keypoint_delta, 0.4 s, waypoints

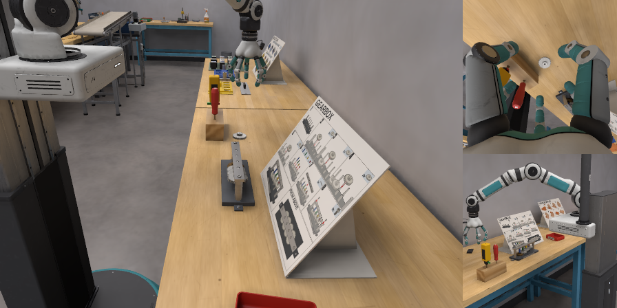R 73 293 1256, 0 100 1, 2 1 -100, 105, tips 0 -65 147, 56 -18 147, 35 47 147, -34 47 147, -54 -18 147. Base. Camera 1372, 2 44 90, 100 -3 0

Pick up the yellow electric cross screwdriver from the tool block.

R470451506498502476500500522t500514500i488504500m493491500r507491500l510503500
